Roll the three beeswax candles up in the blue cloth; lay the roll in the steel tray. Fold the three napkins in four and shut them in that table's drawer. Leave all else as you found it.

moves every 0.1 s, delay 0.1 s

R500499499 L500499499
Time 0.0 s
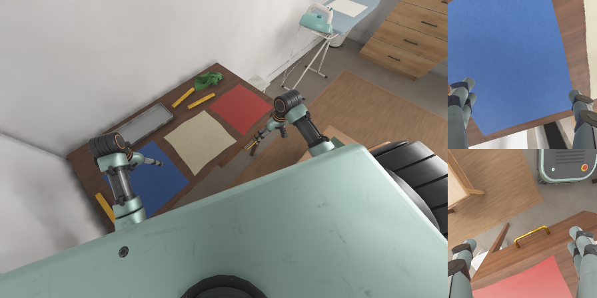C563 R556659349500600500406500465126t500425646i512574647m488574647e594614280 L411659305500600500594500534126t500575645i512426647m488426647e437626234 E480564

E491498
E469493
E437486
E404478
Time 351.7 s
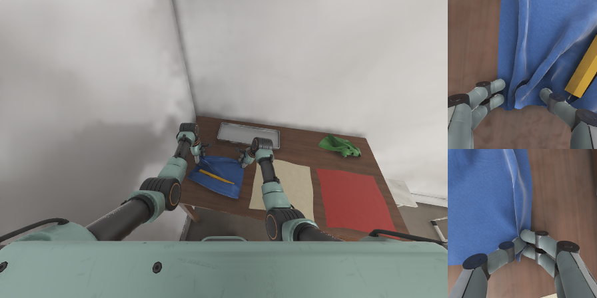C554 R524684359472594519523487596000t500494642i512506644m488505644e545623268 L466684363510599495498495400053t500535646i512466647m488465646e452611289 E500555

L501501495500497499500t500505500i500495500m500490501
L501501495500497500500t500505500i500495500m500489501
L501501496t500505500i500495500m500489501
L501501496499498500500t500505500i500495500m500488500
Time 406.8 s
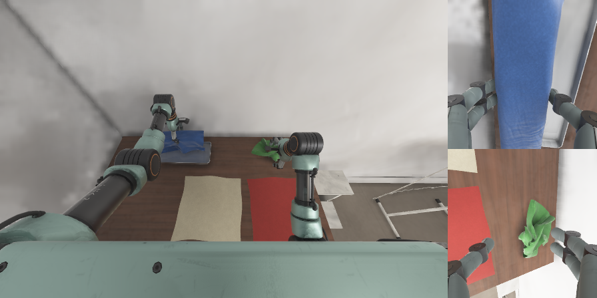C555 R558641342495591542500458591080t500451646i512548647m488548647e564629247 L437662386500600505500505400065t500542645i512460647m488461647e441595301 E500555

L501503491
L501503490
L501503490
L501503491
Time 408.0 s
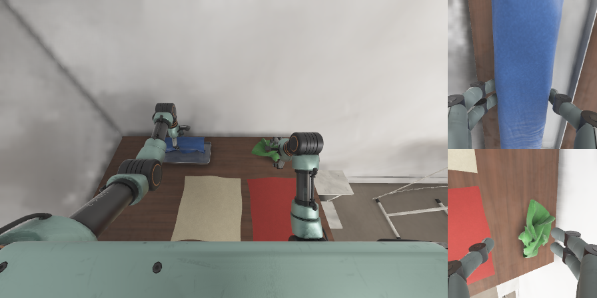C555 R558641343495591542500458591080t500451646i512548647m488548647e564629247 L437669379500600504499504400065t500542645i512460647m488461647e441602295 E500555

L500503492
L501503492
L501503492
L502503492499500500500
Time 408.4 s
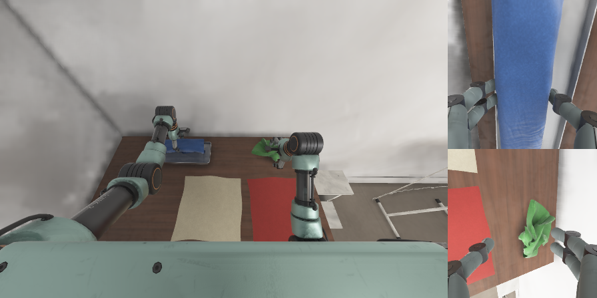C555 R558641343495591542500458591080t500451646i512548647m488548647e564629247 L437671378500600504499504400065t500542645i512460647m488461647e441604293 E500555

L501504492
L501503493
L501503492
L501503492
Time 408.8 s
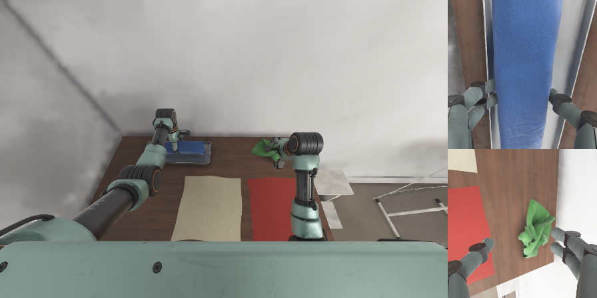C555 R558641343495591542500458591080t500451646i512548647m488548647e564629247 L437674376500600503500503400065t500542645i512460647m488461647e441605292 E500555

L501504492
L501504492
L502503493
L502503493499500500500
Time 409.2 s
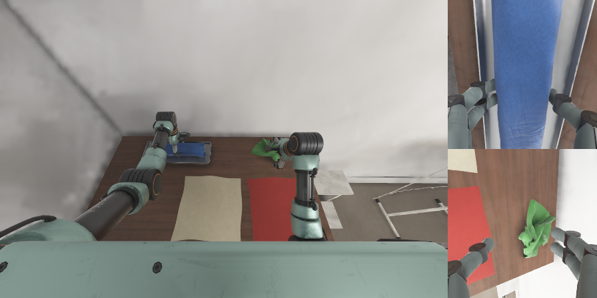C555 R558641343495591542500458591080t500451646i512548647m488548647e564629247 L437676374500600503500503400065t500542645i512460647m488461647e441607290 E500555

L501503492
L501503493
L501503494
L501503495
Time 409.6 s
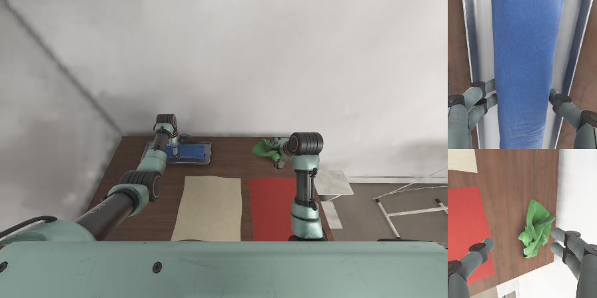C555 R558641343495591542500458591080t500451646i512548647m488548647e564629247 L437678372500600502500502400065t500542645i512460647m488461647e441608289 E500555

L501503495
L501502495499501501500
L501502495
L502502496500500500500
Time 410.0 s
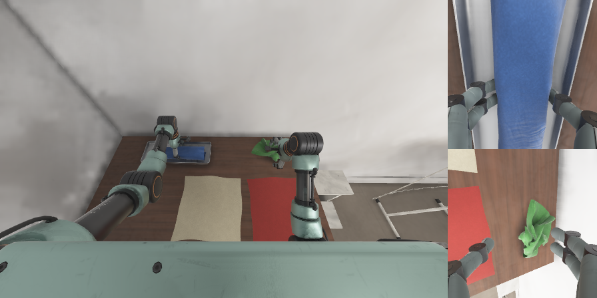C555 R558641343495591542500458591080t500451646i512548647m488548647e564629247 L437680371499600501499501400065t500542645i512460647m488461647e441608290 E500555

L502502495
L501501495
hold
hold
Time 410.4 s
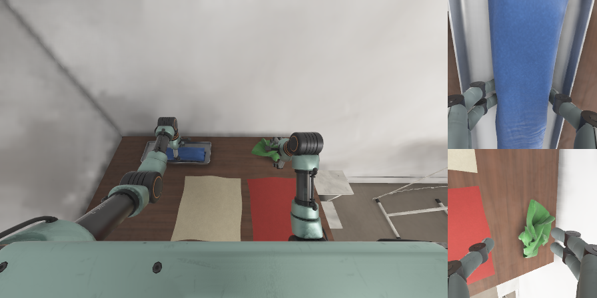C555 R558641343495591542500458591080t500451646i512548647m488548647e564629247 L437681371500600501499501400065t500542645i512460647m488461647e441608289 E500555

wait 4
L501499497499500500500
L502500497
L502500497
L502500496
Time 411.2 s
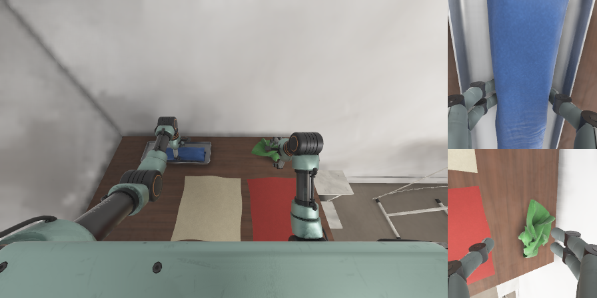C555 R558641343495591542500458591080t500451646i512548647m488548647e564629247 L437682371500600500499500400065t500542645i512460647m488461647e441607290 E500555

L501501496
L501502496
R501500499 L501498497m500508499
L501497496
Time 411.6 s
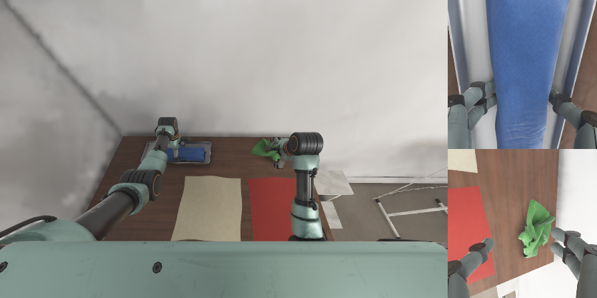C555 R557641343495591542500458591080t500451646i512548647m488548647e563629248 L437682371500600500499500400065t500542645i512460647m488460647e441607290 E500555

R502501499
R503501498
hold
hold
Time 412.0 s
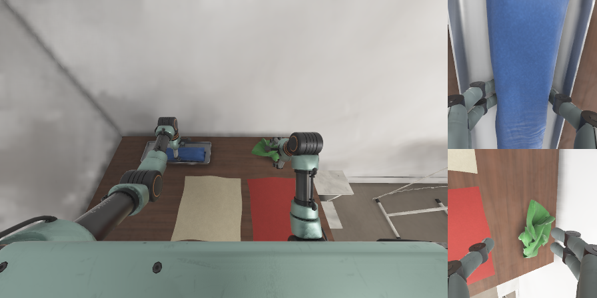C555 R557641343495591542500458591080t500451646i512548647m488548647e563629247 L437682371500600500499500400065t500542645i512460647m488460647e441608290 E500555

hold
L501499497t500492499i500506499m500506499
Lt500497500i500501500m500501500
Lt500503500i500495500m500495500
Lt500505500i500494500m500494500
Lt500506500i500494500m500494500
L501499497t500503500i500497500
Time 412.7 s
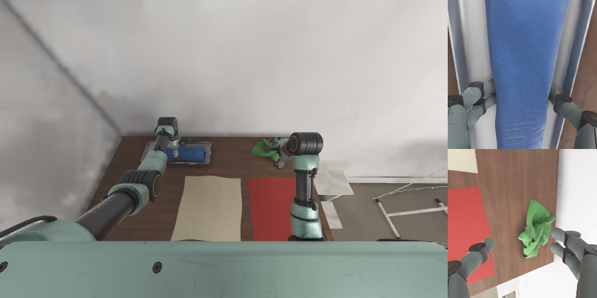C555 R557641343495591542500458591080t500451646i512548647m488548647e563629247 L437682371500600500499500400072t500545645i512456647m488456647e441608290 E500555

hold
hold
hold
hold
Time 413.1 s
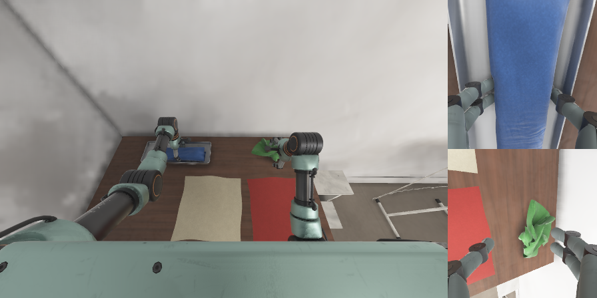C555 R557641343495591542500458591080t500451646i512548647m488548647e563629247 L437682371500600500499500400076t500547645i512454647m488454647e441607290 E500555

L501499497
hold
hold
hold
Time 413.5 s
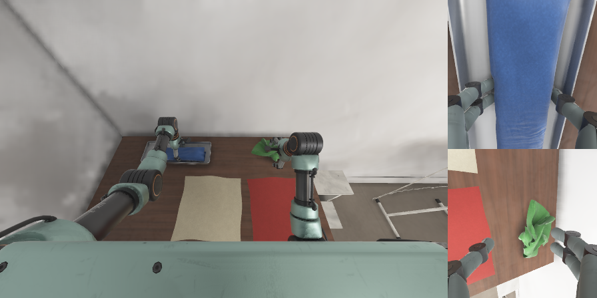C555 R557641343495591542500458591080t500451646i512548647m488548647e563629247 L437682371500600500499500400076t500547645i512454647m488454647e441607290 E500555

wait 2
L502499497
hold
L501498497
L501498497
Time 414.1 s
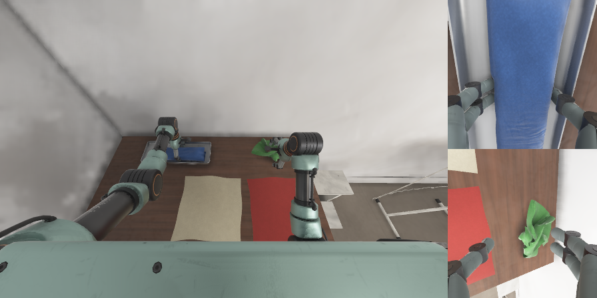C555 R557641343495591542500458591080t500451646i512548647m488548647e563629247 L437682371500600500499500400076t500547645i512454647m488454647e441607291 E500555

hold
hold
L501497496t500503500i500497500m500497500
L501495496
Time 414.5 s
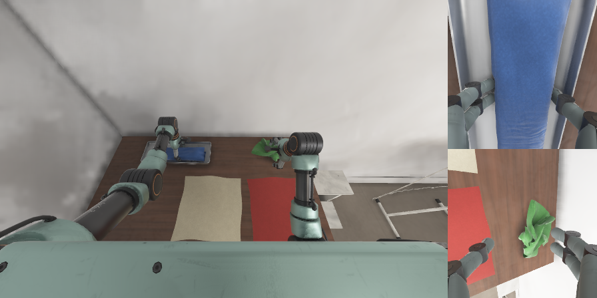C555 R557641343495591542500458591080t500451646i512548647m488548647e563629247 L437682371500600500499500400077t500548645i512453647m488453647e441607291 E500555

L501495496m500498500
L501495496
L501495496
L501495496t500504500i500496500m500496500
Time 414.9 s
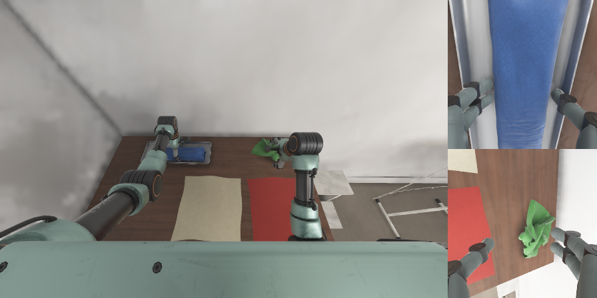C555 R557641343495591542500458591080t500451646i512548647m488548647e563629247 L437680371500600500499500400081t500550645i512451647m488451647e441608290 E500555

L501493497t500505500i500495500m500495500
L501490497m500495500
L501488497
L501488497
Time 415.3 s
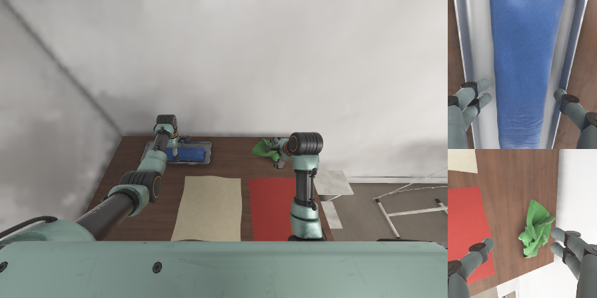C555 R557641343495591542500458591080t500451646i512548647m488548647e563629247 L437677371500600500499500400091t500554645i512447647m488446647e441608289 E500555

L501489497
L502489497t500503500i500497500m500497500
L502486496t500505500i500495500m500496500
L501483495t500504500i500496500
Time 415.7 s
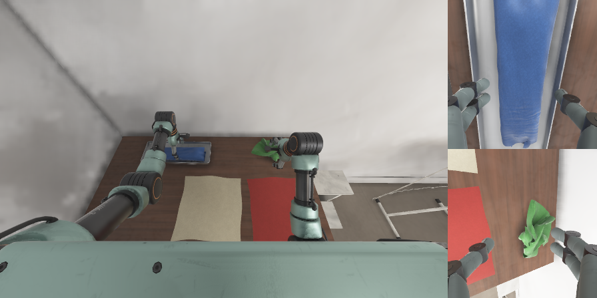C555 R557641343495591542500458591080t500451646i512548647m488548647e563629247 L437671370500600500499500400096t500557645i512444647m488444647e441609288 E500555

L501482494
L501481493
L501481494
L501482494
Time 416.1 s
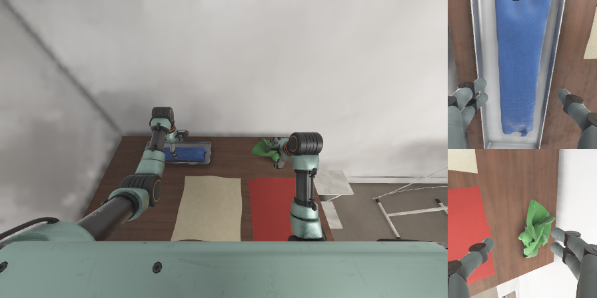C555 R557641343495591542500458591080t500451646i512548647m488548647e563629247 L437663369500600500499500400099t500559645i512442647m488443647e441611287 E500555

L501482494
L501482494
L501482494
L502483495
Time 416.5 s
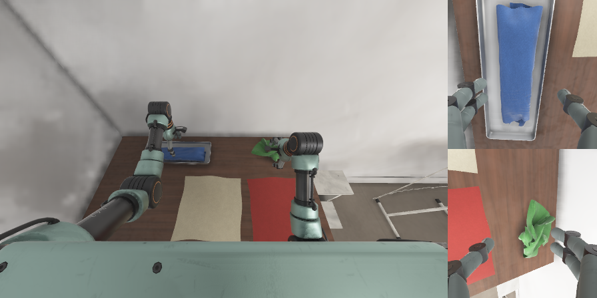C555 R557641343495591542500458591080t500451646i512548647m488548647e563629247 L437656367500600500499500400099t500559645i512442647m488443647e440611286 E500555

L502490496
hold
L501500498
hold
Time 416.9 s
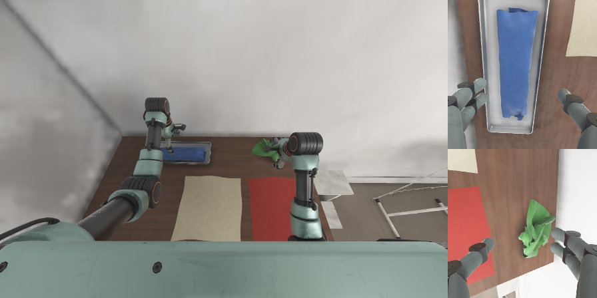C555 R557641343495591542500458591080t500451646i512548647m488548647e563629247 L437653366500600500499500400099t500559645i512442647m488443647e440611286 E500555

B499500500
B493502500
B482505500
B469509499
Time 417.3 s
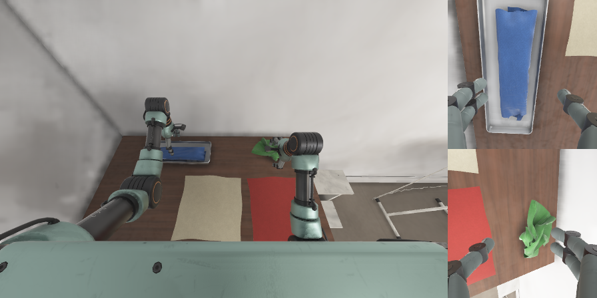C555 R557641342495591542500458591080t500451646i512548647m488548647e563629246 L437653365500600499499499400099t500559645i512442647m488443647e440611284 E500555

B456512498
B446515497
B442516499
B442516499
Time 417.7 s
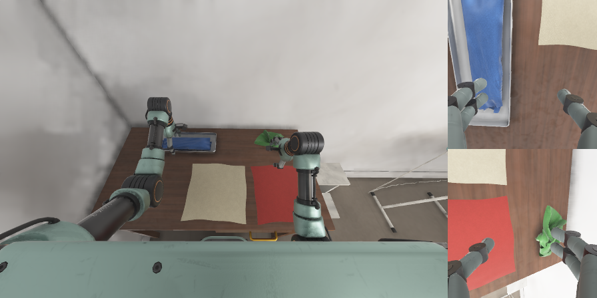C554 R561640346496591542500458591080t500451646i512548647m488548647e572629253 L441653369500600500499500400099t500559645i512442647m488443647e447611293 E500555

B444515500
R502502503 B448515500
B454514500
R501500498 B462512500
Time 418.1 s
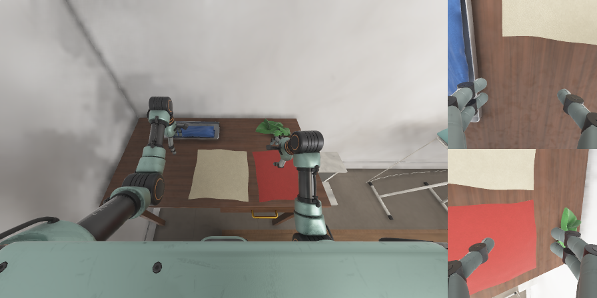C554 R560641346495591542500458591080t500451646i512548647m488548647e571629255 L440653369500600500499500400099t500559645i512442647m488443647e446610294 E500555

B474508500
B486504500
hold
hold
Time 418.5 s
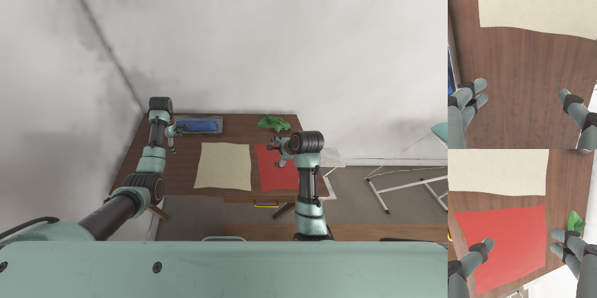C554 R561641346495591542500458591080t500451646i512548647m488548647e571629254 L440653370500600500499500400099t500559645i512442647m488443647e445610293 E500555

hold
hold
hold
hold
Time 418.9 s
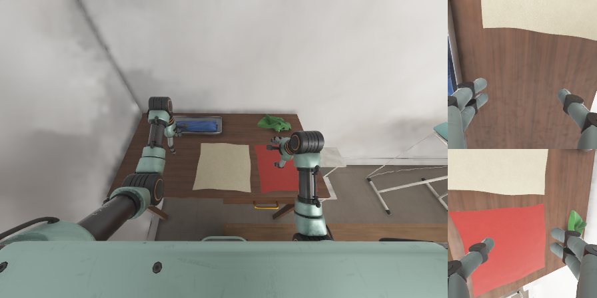C554 R561641345495591542500458591080t500451646i512548647m488548647e570629252 L440653369500600500499500400099t500559645i512442647m488443647e445610291 E500555

hold
hold
L502501501
hold
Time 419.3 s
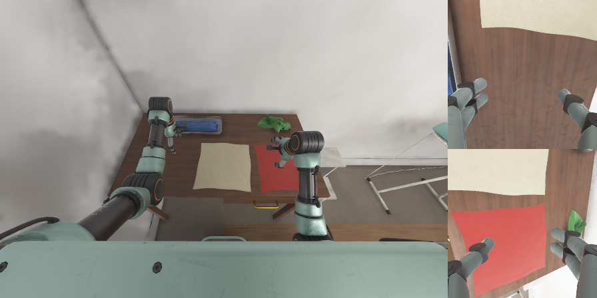C555 R561641346495591542500458591080t500451646i512548647m488548647e570629252 L440653369500600500499500400099t500559645i512442647m488443647e445610291 E500555

R503498498 L501497498
R503492498e474491503 L501491497e488491500
R503484499e474482504 L501483498e488482500
R503478500e474478505 L501477499e488477501
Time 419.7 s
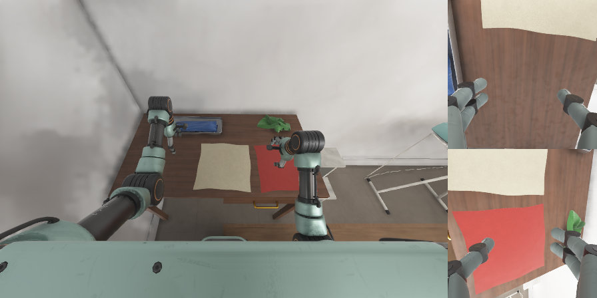C555 R561640345495591542500458591080t500451646i512548647m488548647e570629252 L440652369500600500499500400099t500559645i512442647m488443647e445610291 E500555

R504477500e474479507 L502475499e488477502
R504478500e474479506 L502477500e488478502
R503482499e473480504 L502481499e488479501
R503485499e473480502 L501483498e488480500
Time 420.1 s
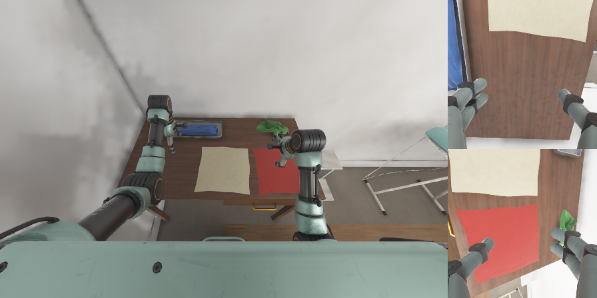C555 R561639345495591542500458591080t500451646i512548647m488548647e571628253 L440651369500600500499500400099t500559645i512442647m488443647e445610291 E500555

R504490499e473482500 L501488499e488481499
R504497499
hold
hold
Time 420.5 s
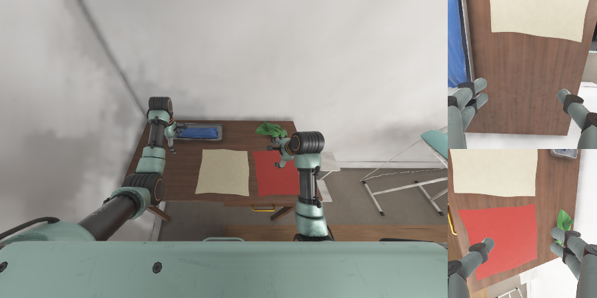C554 R561641345495591542500458591080t500451646i512548647m488548647e571629252 L440653369500600500499500400099t500559645i512442647m488443647e445610291 E500555

L502500499
hold
R502503499500500500500t500493500i500507500m500507500 L503502497t500506500i500494500m500494500
R498508499498500501500t500484500i500515500m500515500 L507505494500500499500t500514500i500486500m500486500
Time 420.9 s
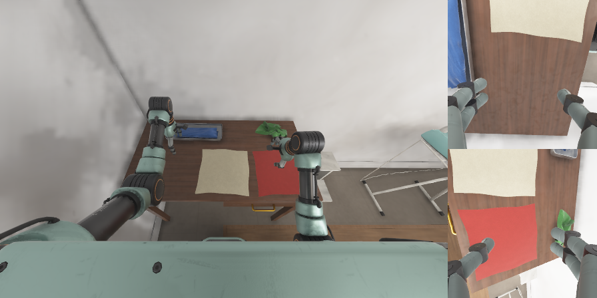C555 R560642345495591541500459591087t500448646i512551647m488551647e570629252 L440654368500600500499500400106t500562646i512439647m488439647e445610291 E500555

R494514499496500502500t500477500i500521500m500521500 L511509492500500498500t500514501i500485500m500485500
R492517500496500502500i500516500m500516500 L514512491500500497500t500509500
R491519500495500502500i500512499m500512499 L516514490500501497500t500504500
R490520499495500502500t500494499 L516514488500501497500m500499500
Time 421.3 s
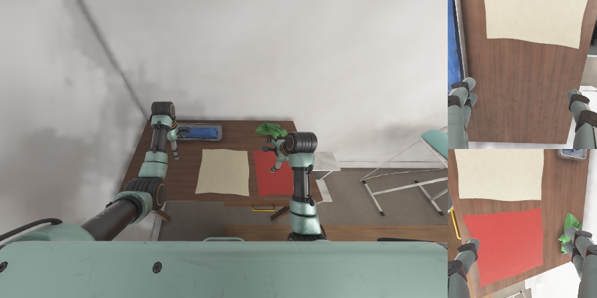C555 R555649345492594534501466594126t500427646i512572647m488572647e565629252 L446659365505600500499500400126t500575646i512426647m488426647e448613287 E500555

R489522499494500502500t500497500 L517516487500500497500
R488523499494500502500i500501500m500501500 L518516487500500496500
R487523500494500503500 L519516487500501496500
R487524500494500503500 L519517487500501497500
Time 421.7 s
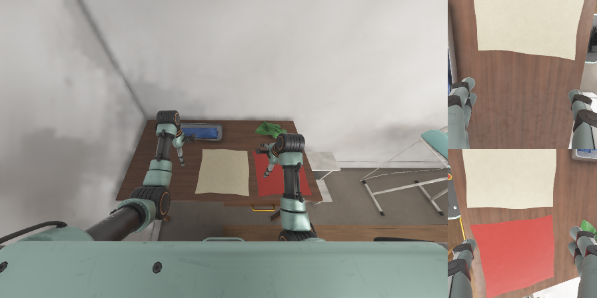C554 R549659345489596525502475597126t500424646i512574646m488574646e559628254 L454666359510599500498500400126t500575646i512426647m488426647e451617281 E500555

R487525500494500503500 L519518487500500496500
R487525499493500502500 L520518486500500496500
R486524499493500502500 L519517486500501496500
R487523499494500503500 L518517487500501497500
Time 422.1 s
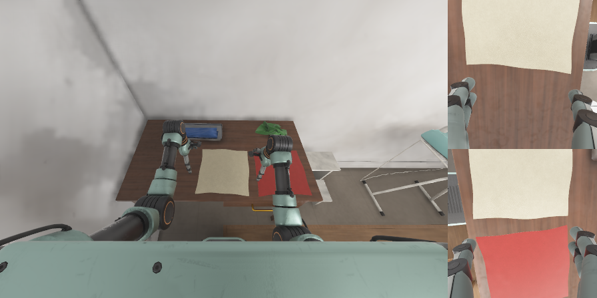C555 R543668345486598515502485599126t500424646i512574646m488574646e555627257 L461672354515599499498500400126t500575646i512426647m488426647e454621275 E500555

R488522499494500503500 L517516488500500497500
R488522499494500502500 L517516488500500497500
R489521500495500502500 L516515489500500496500
R490518500496501502500 L515513490500501497500
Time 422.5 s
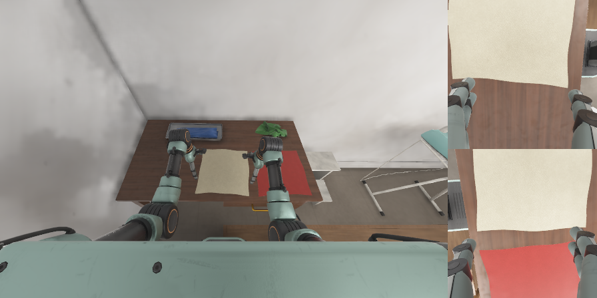C555 R537677345483598507503494600126t500424646i512574646m488574646e553626261 L468679350520598499497500400126t500575646i512426647m488426647e457622270 E500555

R491517499496501502500 L514512490500501497500
R492515499496500502500 L512511491
R495512499497500501500 L509508493500500498500
R498506499 L506505496
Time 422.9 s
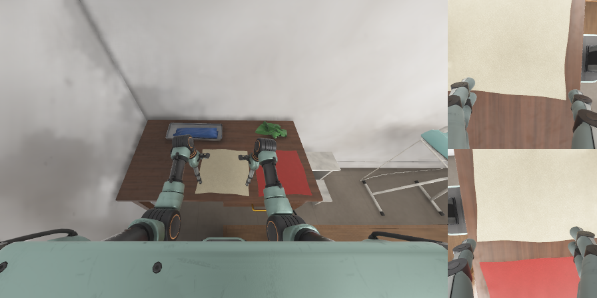C555 R533683344481598501504500600126t500424646i512574646m488574646e552624264 L473683346524597499497500400126t500575646i512426647m488426647e459623267 E500555

L502502498
hold
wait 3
R502501499 L502501500
hold
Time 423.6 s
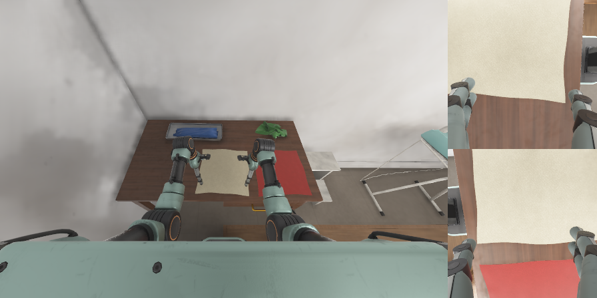C555 R533684344481598501504500600126t500424646i512574646m488574646e552624264 L473684346524597499497500400126t500575646i512426647m488426647e459623267 E500555

hold
L501501499
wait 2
R501505499 L501505499500500501500
R501511499499500500500 L501510499
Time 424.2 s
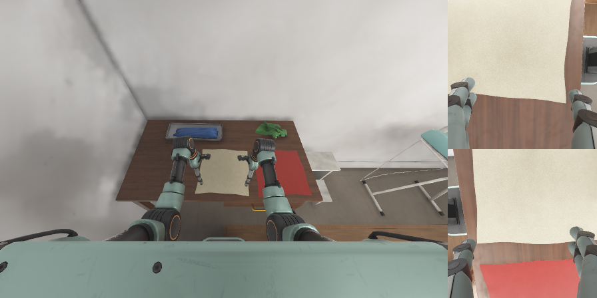C554 R533684344481598501504500600126t500424646i512574646m488574646e552625264 L473685346524597499497500400126t500575646i512426647m488426647e459623267 E500555

R501515499 L502514499500501501500
R501517499 L502517500
R501518498499500500500 L502517500500500501500
R501519498 L501518499499500502500
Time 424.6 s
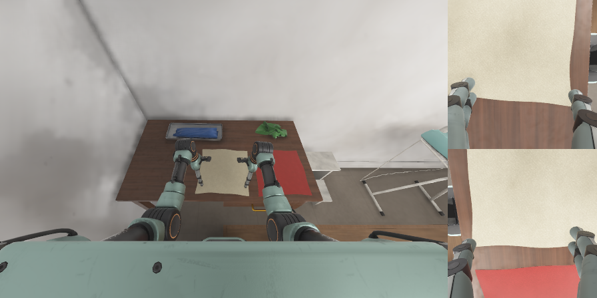C555 R533691344481598499504501600126t500424646i512574646m488574646e553624265 L473691347523597498496499400126t500575646i512426647m488426647e459623269 E500555

R501519499 L501518499
R501518499499500500500 L501517500500501501500
R501515499 L501515499500501501500
R501513498 L501512499
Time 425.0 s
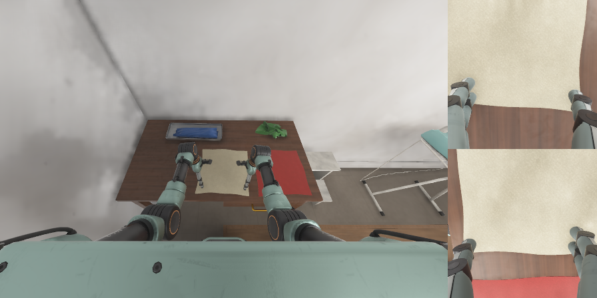C555 R532698344481598498504503600126t500424646i512574646m488574646e553623268 L473699347521598497495498400126t500575646i512426647m488426647e458622271 E500555

R501509498 L501507499500500501500
L501503499
hold
hold
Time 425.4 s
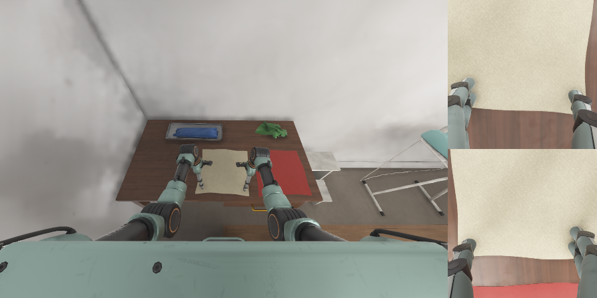C555 R532700344481598498504503600126t500424646i512574646m488574646e553623268 L473700347520598497495498400126t500575646i512426647m488426647e458622272 E500555

hold
hold
hold
R500500499
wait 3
R501502499
L502501499
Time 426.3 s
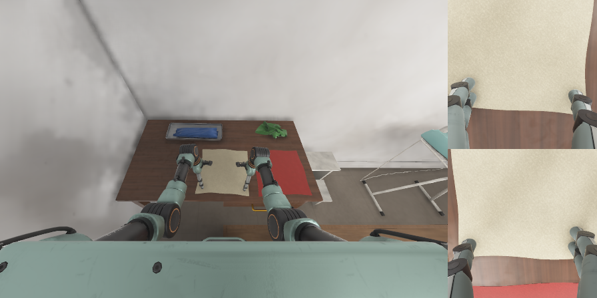C555 R532700344481598498504503600126t500424646i512574646m488574646e553623268 L473700347520598497495498400126t500575646i512426647m488426647e458622272 E500555

R501503499 L502502499
R501503499 L502503499
R501503499 L501503499
R501503499 L501503499
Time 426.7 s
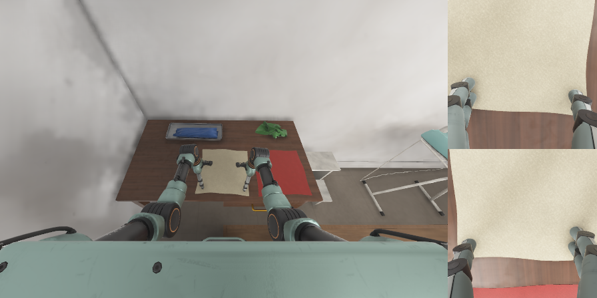C555 R532701344481598498504503600126t500424646i512574646m488574646e553623268 L473701347520598497495498400126t500575646i512426647m488426647e458621272 E500555

R500503499500501499500t500502500i500498501m500498501 L502503498t500499500i500501500m500501500
R500504498t500507502i500494502m500494502 L502503497t500493502i500505502m500505502
R500504497t500505499i500495500m500495500 L501503497499500499500t500495500i500505500m500506500
R500503496t500503499 L501502496t500497499m500506500
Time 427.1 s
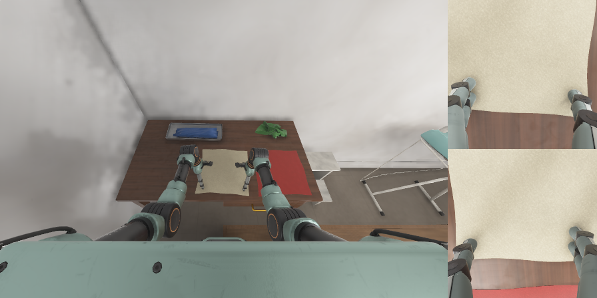C554 R532702344483598499505502600124t500430647i512569648m488573646e553623268 L473702347521598498495499400125t500570647i512430648m488426646e458622272 E500555

R501503495499500500500t500501500i500499500m500496501 L501502495t500499499i500502499
R501503495t500499500i500500499m500496501 L501502495t500498499i500503499m500507501
R501502495t500503500i500496500m500492501 L501502495t500497499i500504499m500508501
R501502494m500492501 L501502495t500497500i500504500m500508501
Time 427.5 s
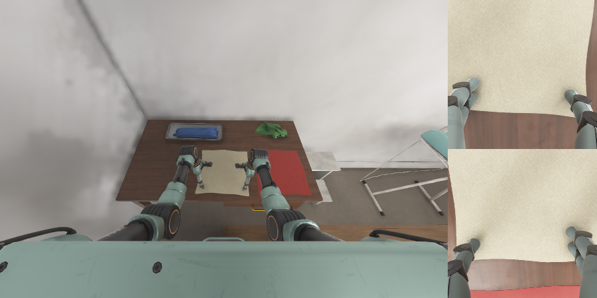C554 R532702343483599499504502600121t500431646i512567647m488571646e552624267 L473702345521598498495499400118t500568646i512435647m488430646e458622271 E500555

R500503495t500503499i500496500m500492501 L502502495t500497500i500505500m500507501
R500503495t500503500i500496500m500492501 L502502494t500497500m500508501
R501503495498500500500t500508499i500496499m500492501 L501503495i500505500
Rt500503500i500496500m500492501 L501503496t500497500i500504500m500508501
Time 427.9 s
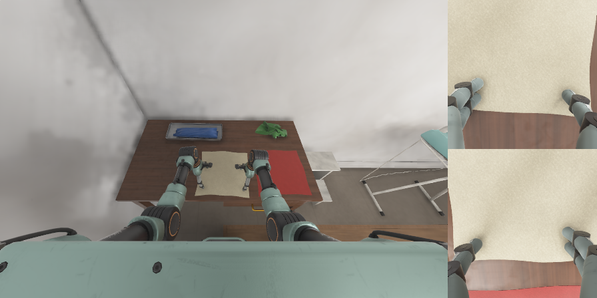C554 R531702341483599499504502600110t500436646i512561647m488566645e552624266 L473702344521598498495499400110t500564646i512439647m488434645e458623269 E500555

R501503497t500502500i500496500m500492502 Lt500497500m500508501
Rt500501500m500492501 Lt500497500
Lt500497500
Rt500503500m500493501 Lt500499500m500504501
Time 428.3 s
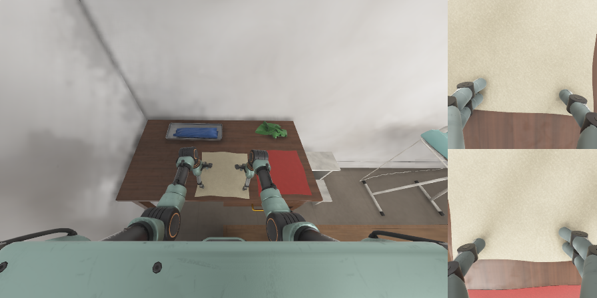C554 R531702341483599499504502600103t500440646i512558647m488563645e552624266 L473702344521598498495499400103t500560646i512442647m488437645e458623269 E500555

Rt500501500i500498500 Lt500498501i500504501m500507502
R501503497t500501501i500497500m500494502 L501502497t500497501i500505501m500508502
R501501497i500499500m500495501 L501500497t500499500i500502500m500507502
R501499497t500499500i500503500m500497501 L501498498t500502499i500497499m500504501
